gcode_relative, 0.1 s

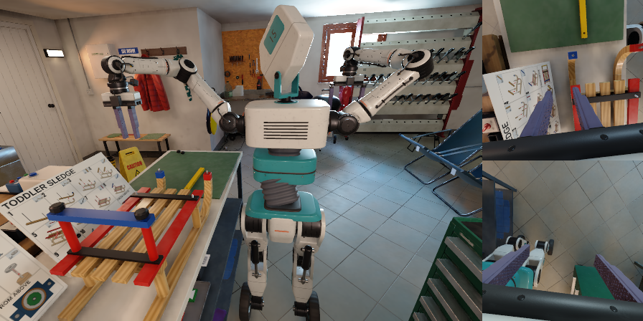R 318 -301 367, 0 0 -100, 0 -100 0, 128. L -147 608 361, 0 0 -100, 4 -100 0, 40. Base. Camera -902 15 602, 90 18 -40, 17 -98 -4

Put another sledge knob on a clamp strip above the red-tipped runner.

M100 (base) 13.7 0.0 0.0
